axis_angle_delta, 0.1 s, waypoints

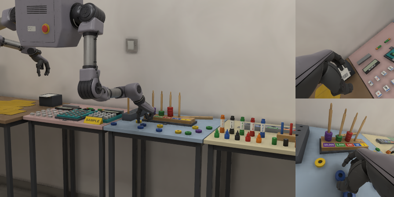R 381 -323 33, 13 26 -96, 80 -59 -5, 28, tips 15 17 124, 23 76 125, 5 44 74, -11 40 67, -27 38 60. L 439 462 243, 0 0 -100, -100 0 0, 48, tips 15 -15 124, 23 -78 125, 5 -78 125, -11 -40 66, -27 -38 59. Base. Camera -1507 -1339 526, 87 46 -17, 47 -88 1

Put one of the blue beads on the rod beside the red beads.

right position: 0.1 0.1 -0.9; gripper: 2.5; thumb: 0.0 0.3 0.0; index: 0.0 -0.2 0.0; middle: 0.0 0.0 0.1; ring: 0.0 0.0 0.0; little: 0.0 0.0 -0.1
left position: 0.0 0.0 0.0; rotation: -0.28 0.51 0.81 0.5; gripper: 4.8; thumb: 0.0 0.0 0.0; middle: 0.0 0.0 0.0; ring: 0.0 0.0 0.0; little: 0.0 0.0 0.0
base: 0.0 0.0 0.1
